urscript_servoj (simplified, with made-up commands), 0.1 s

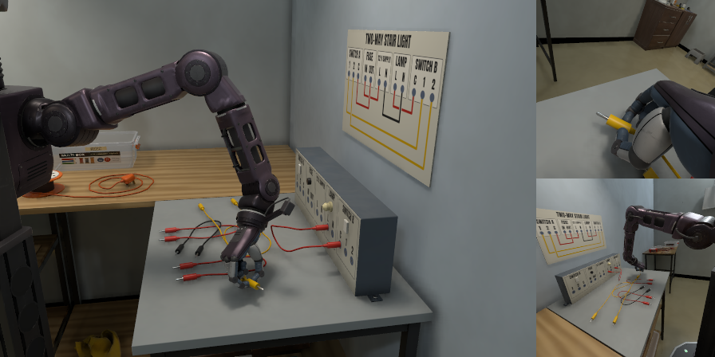R joints -12 117 -83 95 -52 46 4, -44 -574 828, -23 -30 -93, -78 63 0, 1, tips 15 28 90, 16 47 92, 5 37 55, -8 34 51, -18 33 46. Torso joints 602. Base. Camera -782 -731 1309, 93 15 -32, 16 -99 0
servoj([-0.2172, 2.0346, -1.4440, 1.6628, -0.9021, 0.8085, 0.0708])
rq_move(250)
set_thumb([0.015, 0.028, 0.090])
set_index([0.016, 0.047, 0.092])
set_middle([0.005, 0.037, 0.055])
set_ring([-0.008, 0.034, 0.051])
set_little([-0.018, 0.033, 0.046])
set_torso([0.602])
set_base([0.000, 0.000, 0.0000])

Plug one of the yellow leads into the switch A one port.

servoj([-0.2090, 2.0589, -1.4551, 1.6741, -0.8913, 0.8156, 0.0530])
rq_move(255)
set_thumb([0.017, 0.044, 0.081])
set_index([0.019, 0.032, 0.082])
set_middle([0.005, 0.037, 0.054])
set_ring([-0.008, 0.034, 0.049])
set_little([-0.018, 0.033, 0.044])
set_base([0.000, 0.000, 0.0002])
